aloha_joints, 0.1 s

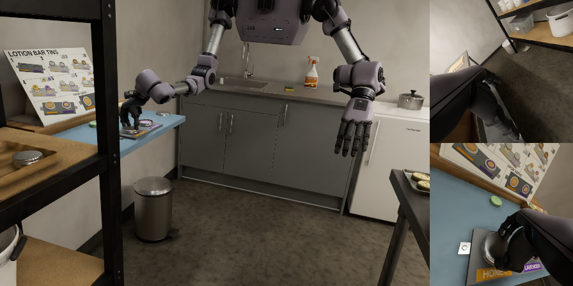R joints 21 0 69 -36 -100 105, 487 -384 38, 1 -2 -100, -30 -95 1, 45, tips 5 15 123, 23 79 125, 5 70 123, -12 43 56, -28 40 51. L joints -3 39 113 31 -69 15, 475 423 139, 0 0 -100, -100 0 0, 96, tips 15 12 123, 26 -105 124, 5 -106 125, -16 -106 122, -40 -102 103. Torso joints 694. Base. Camera 1428 492 424, -84 -43 -33, -48 88 7
[-0.054, 0.675, 1.976, 0.537, -1.205, 0.267, 1.00, 0.015, 0.012, 0.123, 0.026, -0.105, 0.124, 0.005, -0.106, 0.125, -0.016, -0.106, 0.122, -0.040, -0.102, 0.103, 0.363, 0.004, 1.202, -0.635, -1.741, 1.827, 0.47, 0.005, 0.015, 0.123, 0.023, 0.079, 0.125, 0.005, 0.070, 0.123, -0.012, 0.043, 0.056, -0.028, 0.040, 0.051, 0.694, 0.000, 0.000, 0.000]

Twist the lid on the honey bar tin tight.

[-0.065, 0.690, 1.982, 0.544, -1.201, 0.276, 1.00, 0.015, 0.012, 0.123, 0.026, -0.105, 0.124, 0.005, -0.106, 0.125, -0.016, -0.106, 0.122, -0.040, -0.102, 0.103, 0.371, 0.003, 1.148, -0.597, -1.760, 1.911, 0.31, 0.015, 0.031, 0.122, 0.022, 0.067, 0.124, 0.005, 0.071, 0.124, -0.012, 0.042, 0.056, -0.027, 0.039, 0.051, 0.692, 0.000, 0.000, 0.000]
